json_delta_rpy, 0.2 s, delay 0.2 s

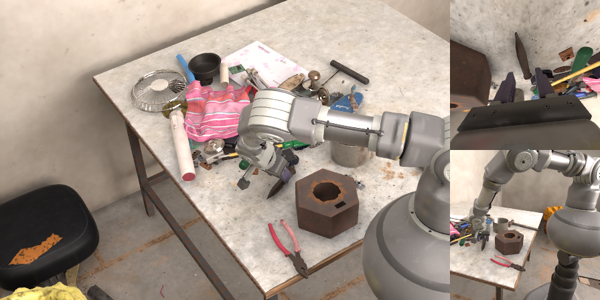R 331 426 756, 46 -19 -87, 39 92 0, 42. Camera -1004 129 2104, 70 24 -67, 25 -97 -8

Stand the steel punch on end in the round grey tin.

{"arm": {"position": {"x": -0.2, "y": 0.0, "z": -5.0}}}
